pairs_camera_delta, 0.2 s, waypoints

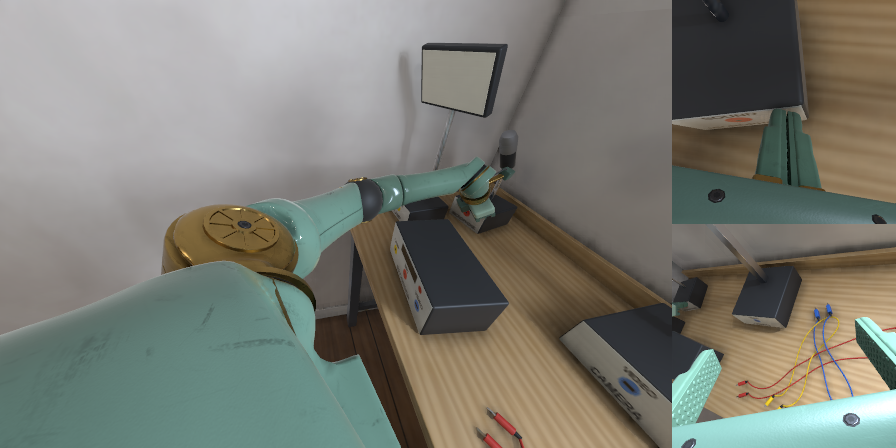R 392 246 -161, 53 2 85, 60 70 -39, 110. L 436 -29 695, 54 40 74, 11 84 -53, 0. Base. Head 68 39. Camera 493, 0 -77 -63

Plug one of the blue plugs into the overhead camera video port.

R: position x=+0 y=+0 z=+1 | L: position x=-4 y=+11 z=+12 rotation rx=-0.1 ry=-0.3 rz=+0.2 grip=+5 | base forward=+0 left=+0 turn_left=+0.0
